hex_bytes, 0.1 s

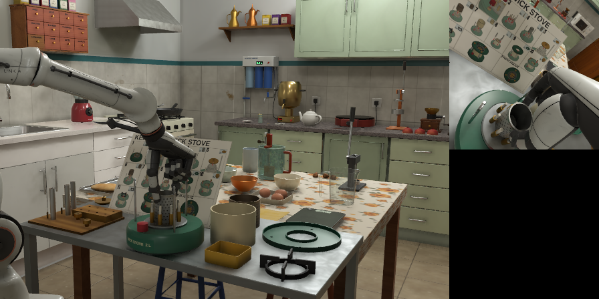R -163 333 1323, 0 100 0, 53 0 85, 35, tips 21 27 177, 22 104 178, 9 63 90, -14 60 80, -31 60 72. Base. Camera 483, 0 15 99, 100 -1 0

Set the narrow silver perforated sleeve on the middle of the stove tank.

800808809800800800D777F378D80D7F385980D800800800800800800800800800800800800
